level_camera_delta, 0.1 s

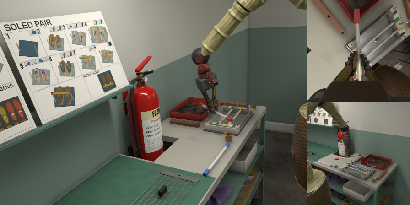R 248 527 1385, 21 97 9, 90 -23 38, 11. Base. Camera 645, -3 32 95, 100 9 0

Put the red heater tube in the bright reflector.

R544498519500535499496 B500500500
